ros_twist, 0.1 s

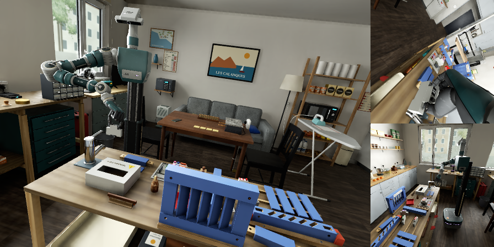R 391 13 173, 34 -5 -94, 14 99 0, 25, tips 15 19 124, 15 74 126, 6 45 63, -10 43 56, -22 41 51. Base. Camera 1386 377 546, -96 4 -29, 0 99 14

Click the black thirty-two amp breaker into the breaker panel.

twist: {linear: {x: 0.001, y: -0.004, z: 0.004}, angular: {x: 0.00, y: 0.00, z: 0.00}}
gripper: {position: 0.010}
thumb: {thumb_x: 0.000, thumb_y: 0.000, thumb_z: 0.000}
index: {index_x: 0.000, index_y: 0.000, index_z: 0.000}
middle: {middle_x: 0.000, middle_y: 0.000, middle_z: 0.000}
ring: {ring_x: 0.000, ring_y: 0.000, ring_z: 0.000}
little: {little_x: 0.000, little_y: 0.000, little_z: 0.000}
cmd_vel: {linear: {x: 0.000, y: 0.000}, angular: {z: 0.00}}
